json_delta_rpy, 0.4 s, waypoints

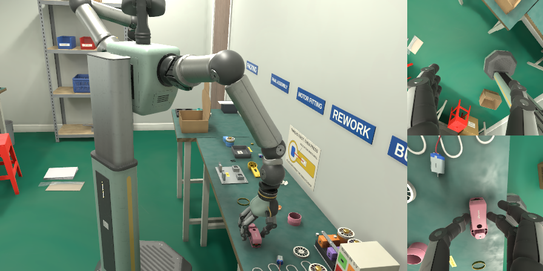R 31 -668 42, -2 10 -99, -76 65 8, 30, tips 0 -18 147, 23 50 147, 0 30 148, -23 50 147. L 314 463 376, 0 0 -100, 0 -100 0, 126, tips 0 76 145, 23 -74 147, 0 -74 147, -23 -74 147. Base. Camera -759 -1164 727, 67 65 -35, 71 -71 4

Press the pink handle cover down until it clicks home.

{"right": {"position": {"x": -7.0, "y": 6.8, "z": 18.0}, "rotation": {"roll": -4.8, "pitch": -0.6, "yaw": -3.5}, "grip": 0.34, "thumb": {"thumb_x": 0.0, "thumb_y": -10.4, "thumb_z": -1.7}, "index": {"index_x": 0.0, "index_y": 47.6, "index_z": -13.8}, "middle": {"middle_x": 0.0, "middle_y": 1.9, "middle_z": -1.7}, "ring": {"ring_x": 0.0, "ring_y": 48.1, "ring_z": -14.2}}, "left": {"position": {"x": 0.4, "y": 0.2, "z": -0.1}, "rotation": {"roll": 0.0, "pitch": -0.1, "yaw": 0.0}}, "base": {"forward": -0.2, "left": -0.4, "turn_left": 0.0}}
